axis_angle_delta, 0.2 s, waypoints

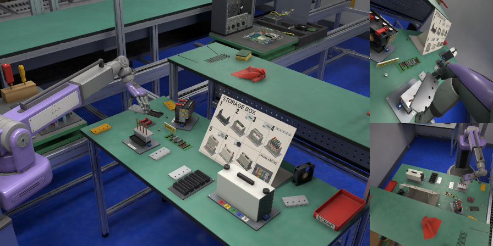R 709 -78 183, -15 0 -99, 2 -100 0, 93, tips 15 -8 122, 21 102 119, 4 104 124, -13 112 115, -32 108 94. Base. Camera -650 -1228 1165, 72 47 -52, 55 -84 0

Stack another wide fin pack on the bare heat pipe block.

position: -0.7 -1.4 0.3; rotation: 0.00 0.00 -1.00 8.1; gripper: 8.1; thumb: 0.1 1.1 0.2; index: 0.0 -0.6 0.2; middle: 0.0 -0.1 0.0; little: 0.0 0.0 0.0
base: 0.0 0.0 0.0
